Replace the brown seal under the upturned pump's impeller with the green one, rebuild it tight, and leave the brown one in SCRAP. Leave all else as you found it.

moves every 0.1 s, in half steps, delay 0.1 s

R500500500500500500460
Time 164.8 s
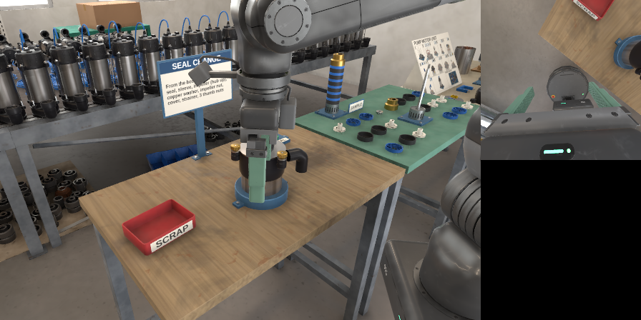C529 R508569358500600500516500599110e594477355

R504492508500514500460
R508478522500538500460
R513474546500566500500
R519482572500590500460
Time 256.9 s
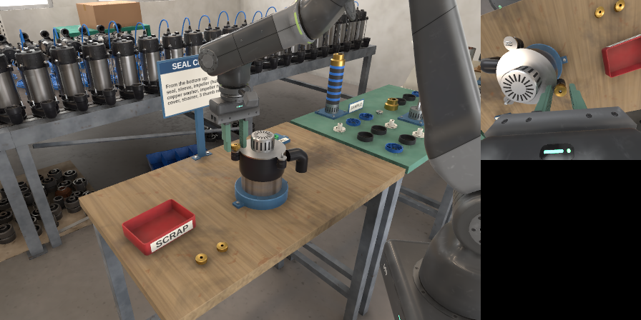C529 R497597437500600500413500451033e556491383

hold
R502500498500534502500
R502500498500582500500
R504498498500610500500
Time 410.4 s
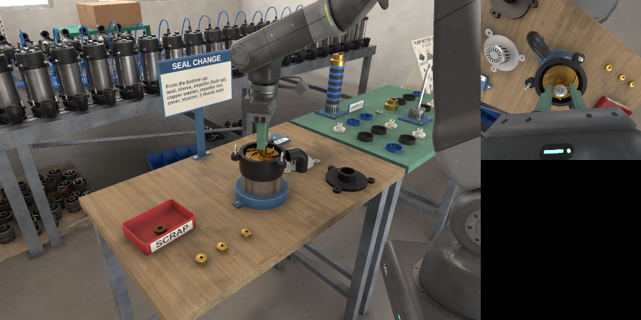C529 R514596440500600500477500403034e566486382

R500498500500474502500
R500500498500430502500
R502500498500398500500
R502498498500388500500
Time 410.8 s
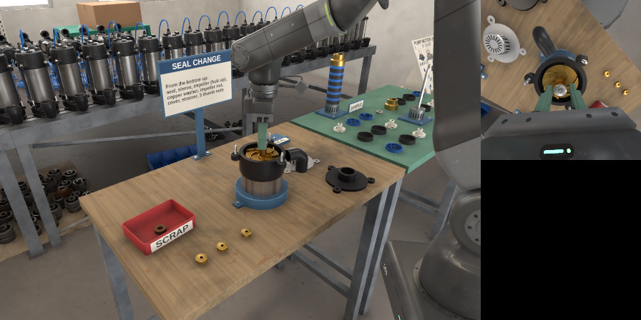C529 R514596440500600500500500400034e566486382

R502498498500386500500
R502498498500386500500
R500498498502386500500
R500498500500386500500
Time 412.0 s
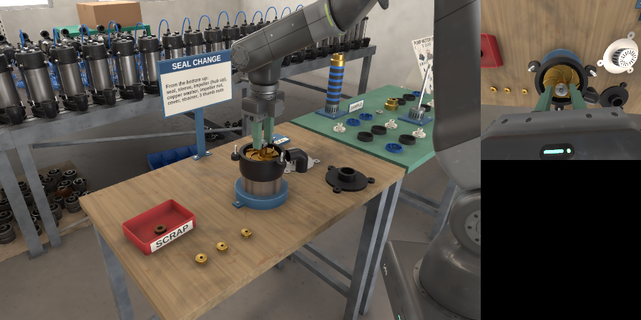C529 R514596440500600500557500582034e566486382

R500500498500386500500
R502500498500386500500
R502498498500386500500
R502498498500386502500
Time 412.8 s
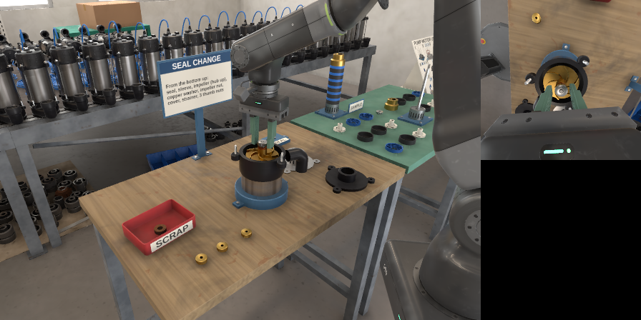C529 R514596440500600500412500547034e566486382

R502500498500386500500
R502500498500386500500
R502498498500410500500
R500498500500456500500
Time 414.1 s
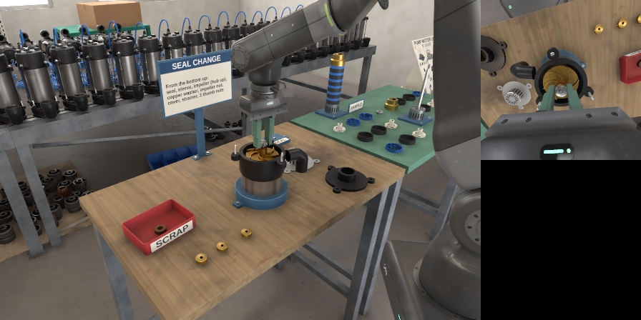C529 R514596440500600500415500447023e566486382

hold
R500498498500526500500
R500498498500570500500
R500498498500602500500
R500498498500614500500
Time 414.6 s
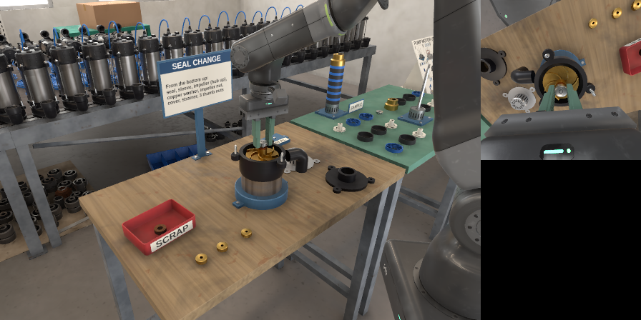C529 R514596440500600500405500469023e566486382

R500498498500614500500
R500498498500614500500
R502498498500614500500
R502498498500614500500
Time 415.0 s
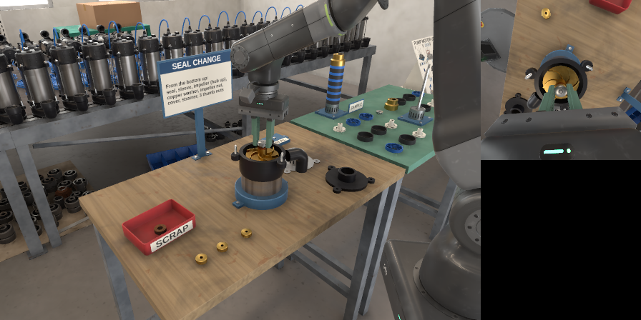C529 R514596440500600500413500550023e566486382

R502498498500614500500
R502498498500614500500
R502498496500614500500
R502498496500616500500
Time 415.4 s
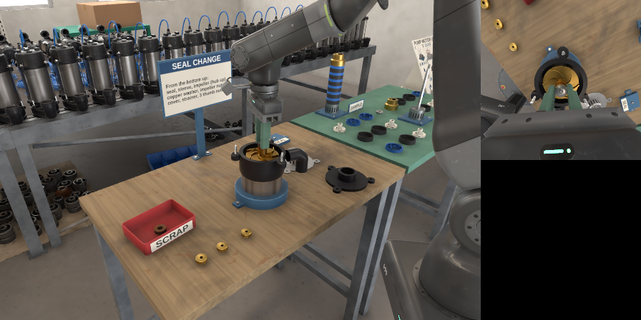C529 R514596440500600500479500598023e566486382

R502498496500616500500
R502498496500614500500
R502498496500614500500
R502498496500614500500
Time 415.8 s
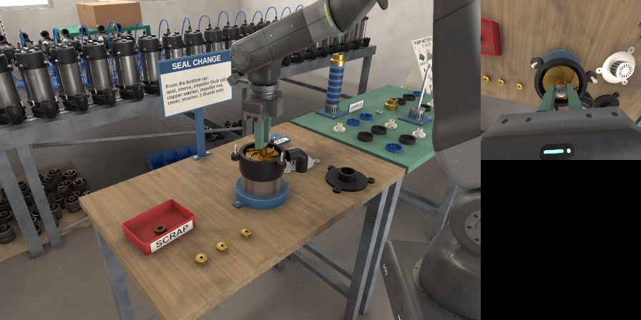C529 R514596440500600500560500580023e566486382

R502498496500614500500
R502498496500614500500
R502498496500614500500
R502498494500614502500
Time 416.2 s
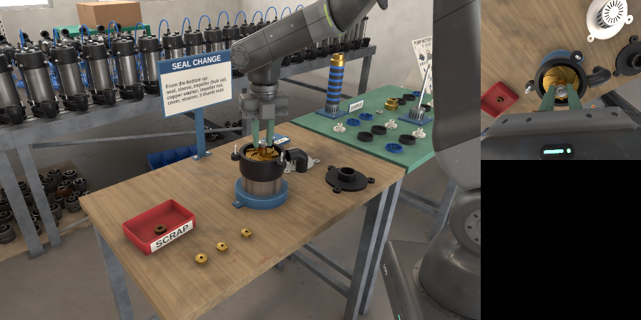C529 R514596440500600500600500508023e566486383

R500498494500616502500
R500498494500616500500
R500498496500614500500
R500498496500614502500
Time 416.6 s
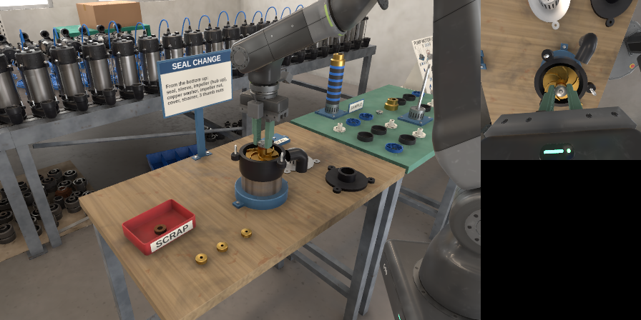C529 R514596440500600500572500431023e566486382

R500498496500614502500
R500498496500614502500
R500498496500588502500
R500498496500544502500
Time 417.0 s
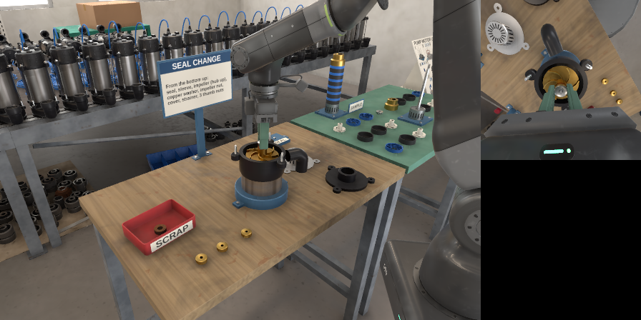C529 R514596440500600500496500400023e566486382

hold
hold
R500498496500500500511
hold
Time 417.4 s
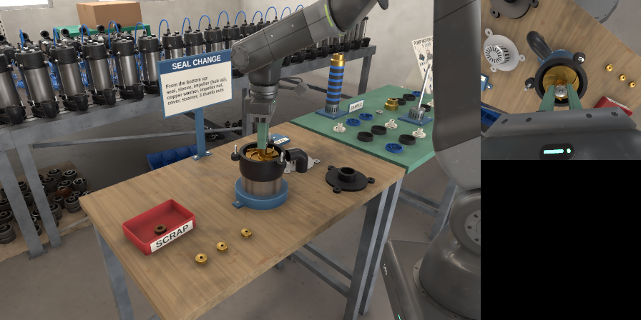C529 R514596440500600500477500403023e566486382

hold
hold
R500498498500492502500
R500498500500452500500
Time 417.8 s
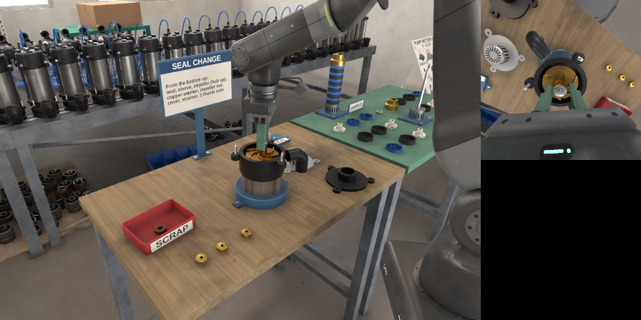C529 R514596440500600500477500403034e566486382

R502498500500408500500
R502500498500386500500
R502498498500382500500
R500498498500382500500
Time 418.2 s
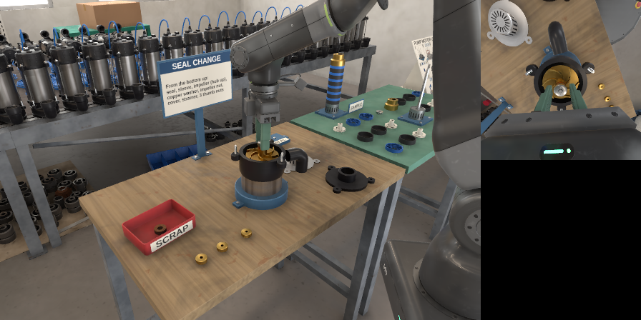C529 R514596440500600500532500405034e566486382

R500498498500382500500
R502500498500382500500
R502498498500382500500
R502498498500382500500
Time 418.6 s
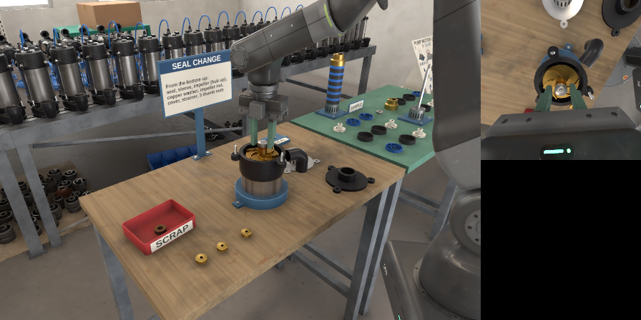C529 R514596440500600500593500464034e566486382

R502498498500382500500
R502500498500382500500
R500498498500382500500
R500498498500382500500
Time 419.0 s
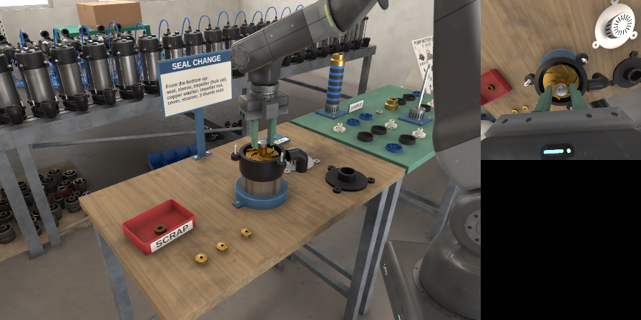C529 R514596440500600500588500548034e566486382

R502498500500382500500
R502500500500382500500
R502498498500382500500
R500498498500382500500
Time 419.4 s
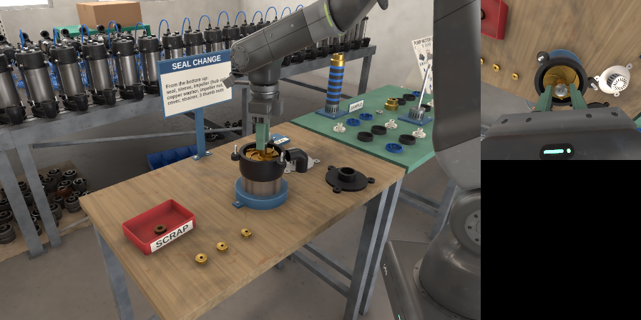C529 R514596440500600500519500598034e566486383

R500498498500390500500
R502500498500430500500
hold
R502498498
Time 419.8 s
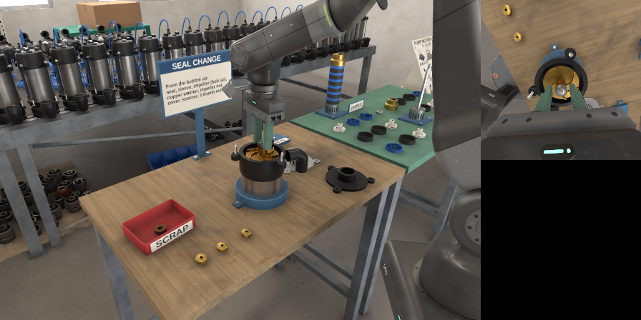C529 R514596440500600500449500586034e566486383

hold
R500498498500500502466
hold
hold
hold
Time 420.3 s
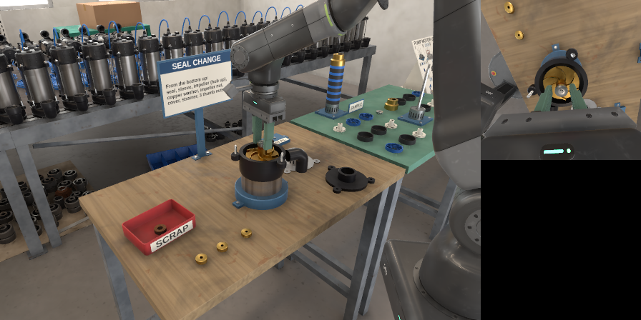C529 R514596440500600500448500585034e566486382

hold
hold
R502498498500508498500
R502498498500546498500
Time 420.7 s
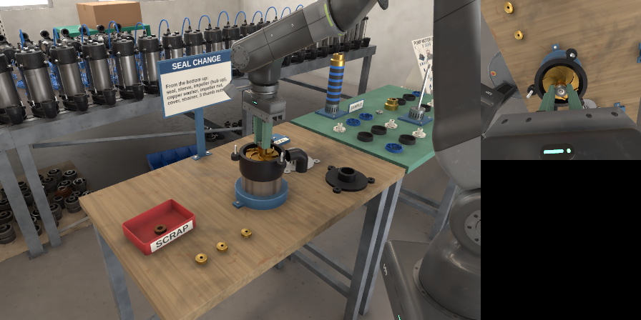C529 R514596440499600500448500585023e566486382

R502498498500588500500
R502498498500610500500
R502498496500612500500
R502498496500612500500
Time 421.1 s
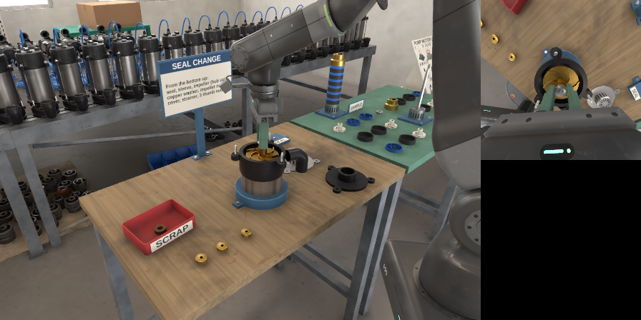C529 R514596440500600500499500600023e566486383

R502498496500614500500
R502498496500614500500
R502498496500614500500
R502498494500614500500
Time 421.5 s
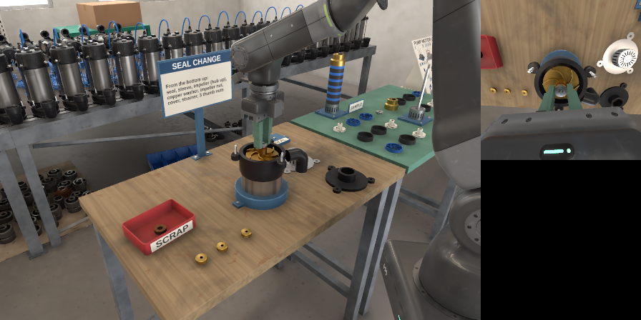C529 R514596440500600500574500568023e566486383

R502498494500612500500
R502498494500612500500
R502498494500614500500
R500498494500614500500
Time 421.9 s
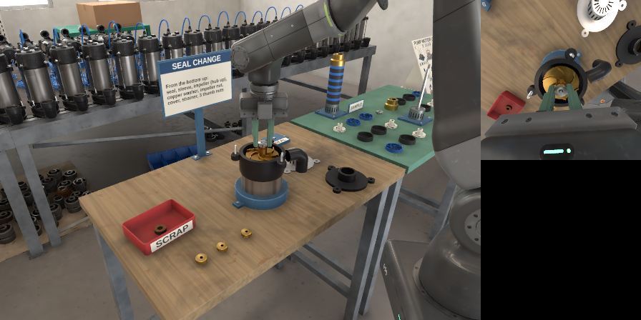C529 R514596440500600500600500491023e566486383

R500498494500608500500
R500498494500578500500
R500498496500546500500
R500498496500532502500
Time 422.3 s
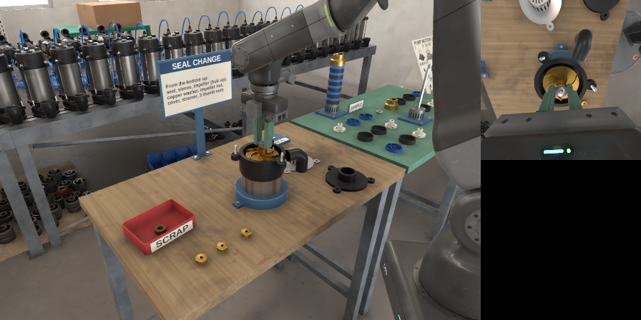C529 R514596440500600500568500427023e566486382

R500498496500530502500
R502498498500498500500
hold
hold
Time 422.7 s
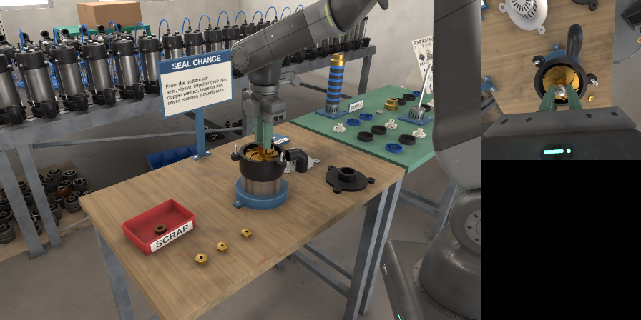C529 R514596440500600500557500418023e566486382

hold
hold
R500498498500510500500
R502498498500522500500
R502498498500530500500
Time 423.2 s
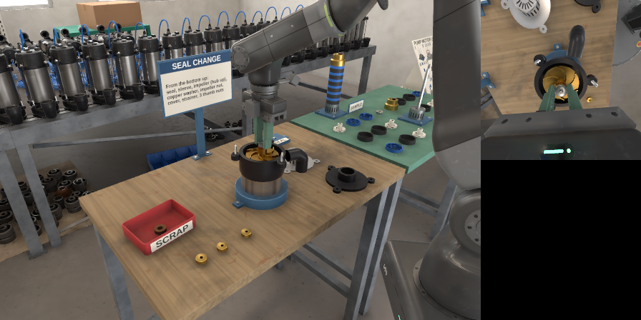C529 R514596440500600500558500418023e566486383

R502498498500528500500
R502498498500518500500
R502498498500510500500
hold
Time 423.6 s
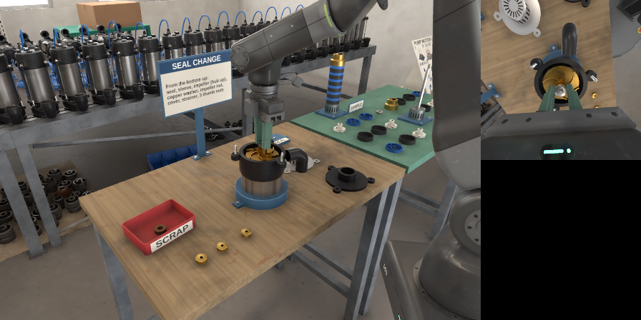C529 R514596440500600500545500411023e566486383

hold
R502498498500504500540
R502498498500504500540
R502498498500504500540
R502498498500504500540
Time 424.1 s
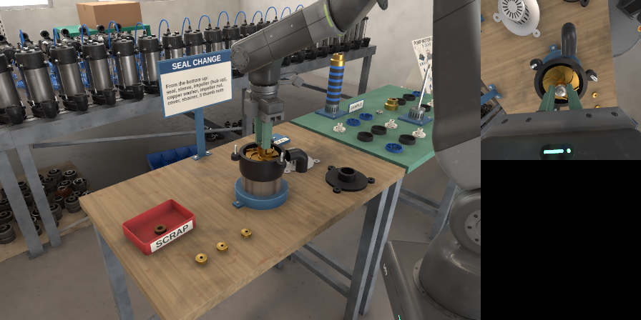C529 R514596440500600500544500410023e566486383

R500498498500502500532
hold
hold
hold
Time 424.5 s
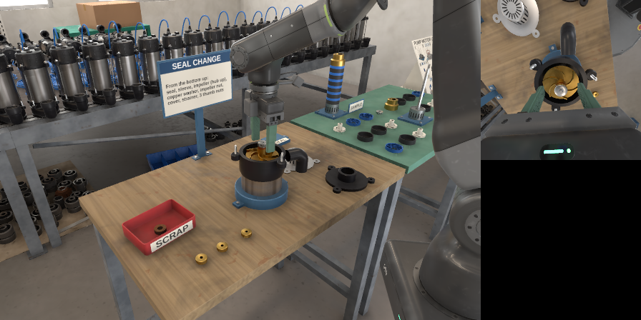C529 R514596440501600500543500410065e566486383

R502490498
R502472498
R514460500500490502500
R532458507500476500500
R558470515500462500500
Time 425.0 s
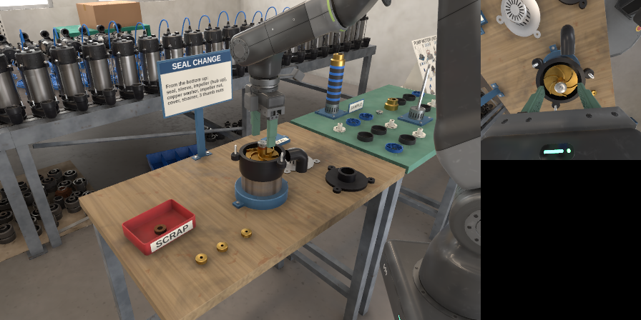C529 R515592440500600500545500411065e568485381

R586486521500448500500
R606502526500440500500
R612512528500436500500
R612524528500432500500
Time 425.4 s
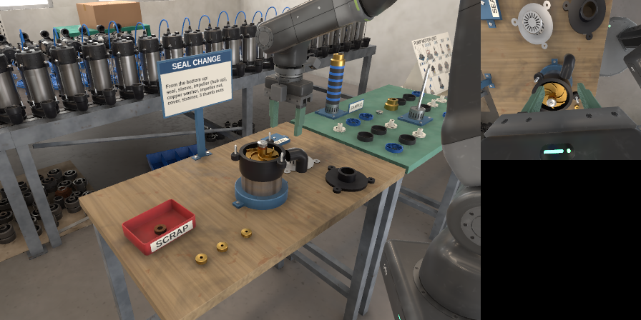C529 R532588445500600500573500432065e577482380

R610534528502432498500
R608544528502432498500
R606550528500432498500
R598562526500432498500
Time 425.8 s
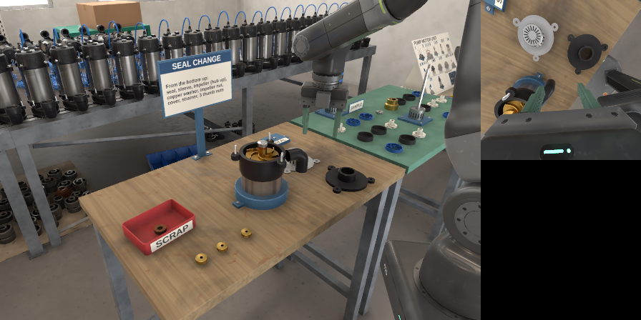C529 R555595451500600500597500475065e584481382

R588574523502434498500
R568578517502440500500
R546574509500448500500
R524560504500462498500
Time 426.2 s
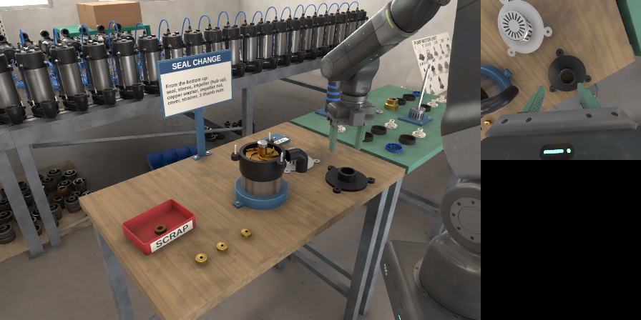C529 R574610456499600500597500523065e585484393

R508544500500480498500
R500526500502492500500
hold
hold
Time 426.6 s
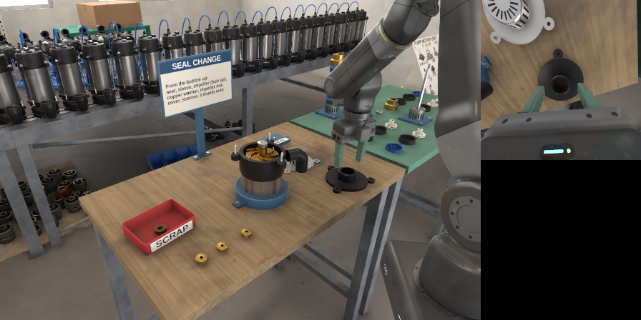C529 R577620457500600500591500541065e583488401

hold
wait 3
R498500498
hold
hold
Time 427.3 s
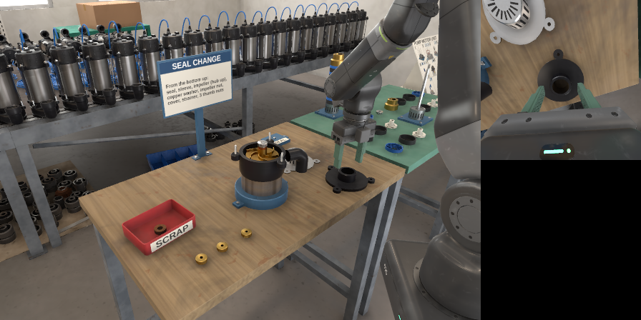C529 R577621457500600501591500541065e583488401

hold
R502512494
R502526490500502498500
R502534492
R500534498500500500500
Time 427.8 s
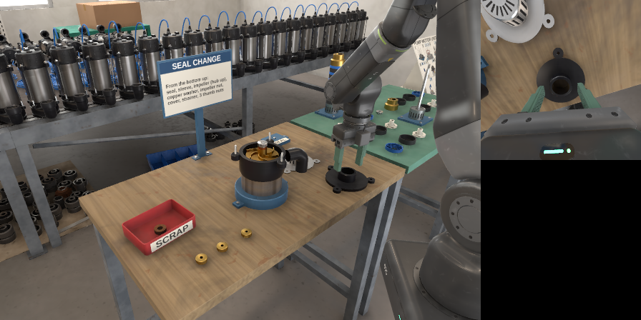C529 R577624456500600500592500540065e582489403

R502528500
R502518498
R500508498
hold
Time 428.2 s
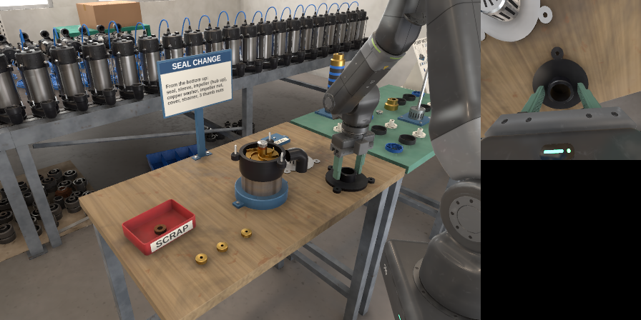C529 R577630456500600500592500540065e580492408

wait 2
R500498498500500500460
R500498498500500500460
R500500498500500500460
hold
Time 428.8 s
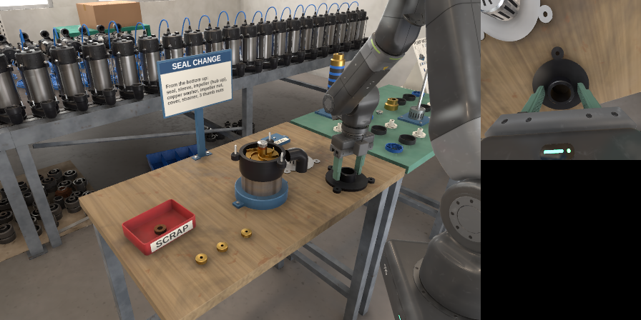C529 R577630456500600500592500540055e580492408

R500500498500500500460
R500500498500500500490
R500490498500500500490
R500472498500500500490
R498444498500490500500
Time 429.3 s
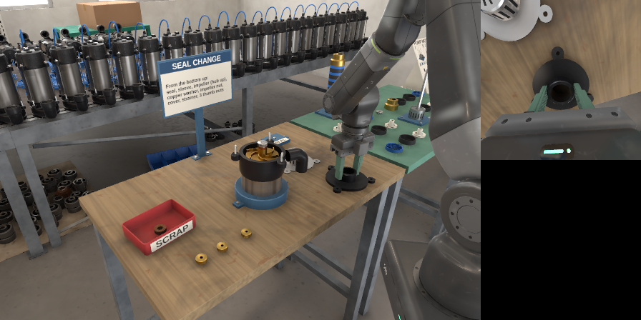C529 R577629456500600500592500540050e580492408

R496416498500476500500
R488392498502464500500
R478382494502456500500
R464382489500454500500
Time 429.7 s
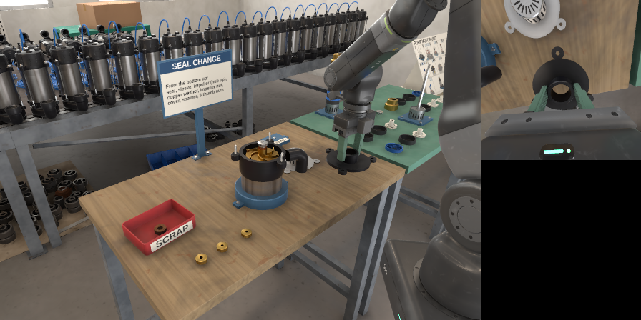C529 R575611456500600500582500557050e585485396

R448390487500454500500
R432400483500452500500
R416414477500452502500
R404430474500452502500
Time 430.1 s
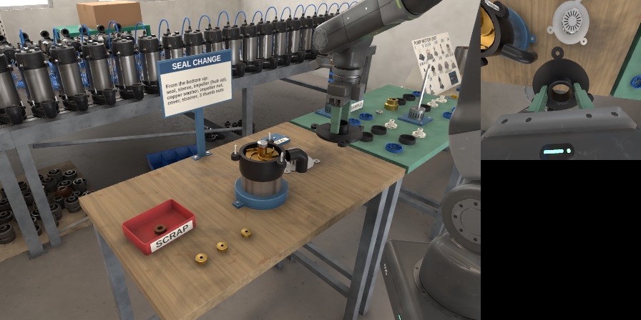C529 R563589452501600500557500582050e588480380

R394448472500452500500
R386464470500454500500
R382476470500454502500
R384490470500452502500
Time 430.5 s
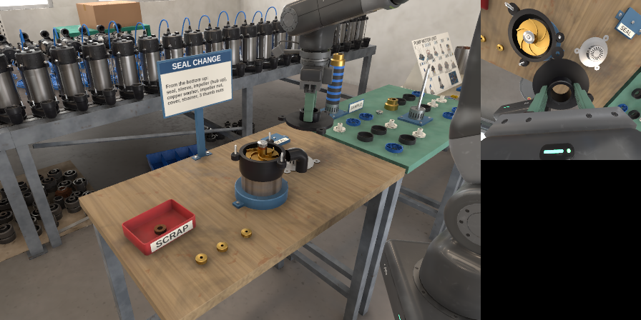C529 R541579446501600500526500597050e585480376

R387504468500454500500
R400518472500458500500
R424532479500466502500
R454536487500476502500
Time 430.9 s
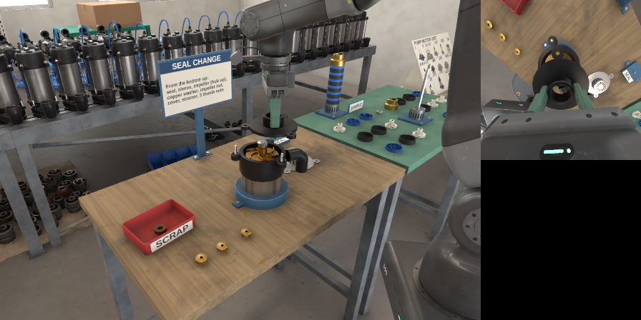C529 R519582441501600500493500600050e575482378

R480530494502486500500
R494518498502492500500
R500504498
hold
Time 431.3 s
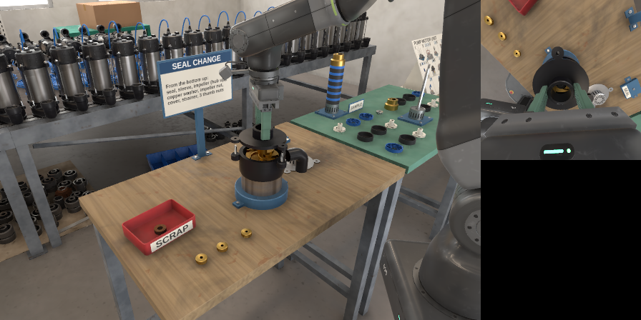C529 R514588440500600500483500599050e569484380

hold
hold
hold
R504494498
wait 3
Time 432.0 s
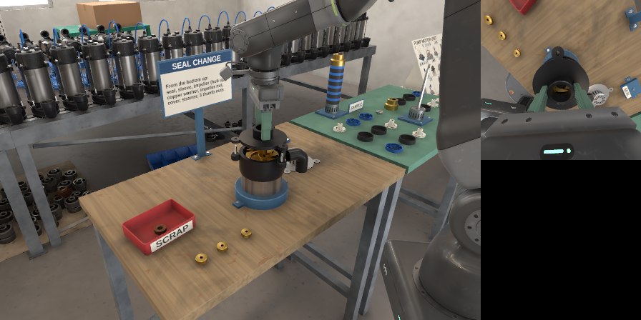C529 R514588440500600500483500599050e569484380

R502498498
R500502498
R500504498
R500506498
R502506498
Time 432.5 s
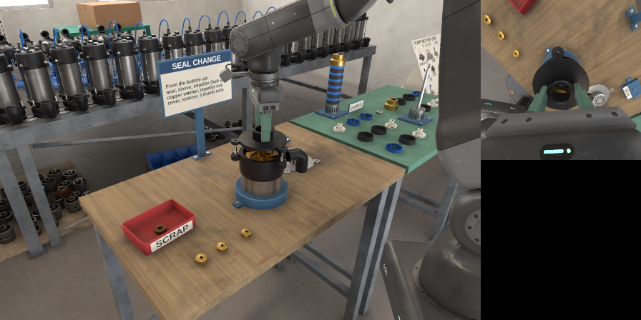C529 R514590440500600500483500599050e568485380

R502506498
R502506498
R502506498
R502504498
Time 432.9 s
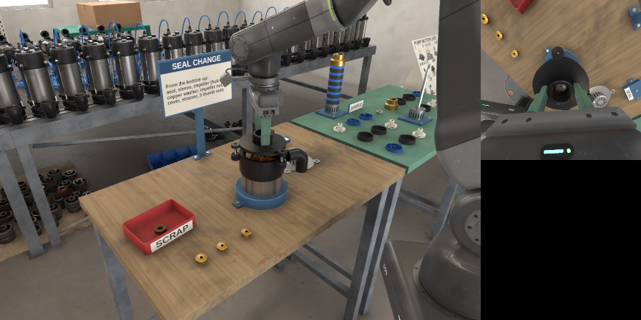C529 R514592440500600501483500599050e567485381

R502504498
R502506498
R502506498
R502506498
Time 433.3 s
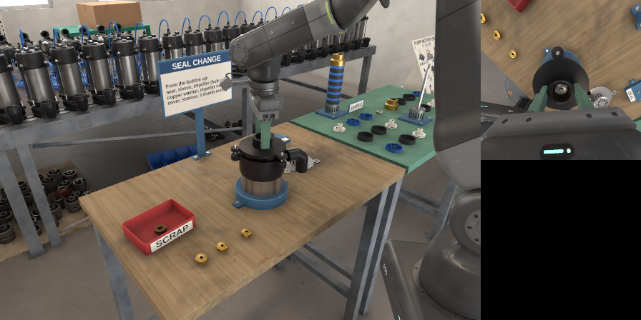C529 R514595440500600500483500599050e566486382

R502506498
R502504498
R502500498
hold
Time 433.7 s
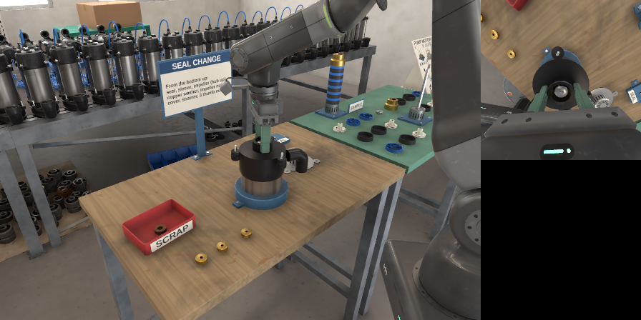C529 R514597440500600500483500599050e565486383

hold
R502494498
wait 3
R500498498500500500521
hold
hold
R502498498
hold
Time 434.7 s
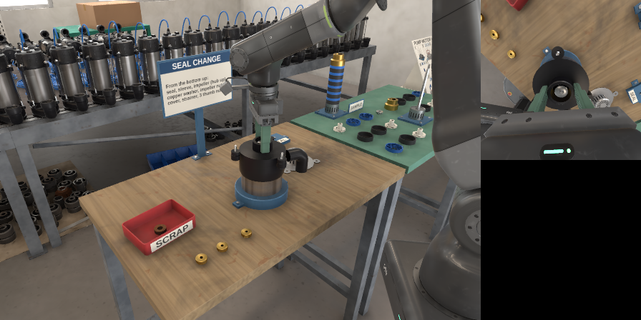C529 R514597440500600500483500599057e565486383

hold
R502498498
R502482498
R502464498500502502500
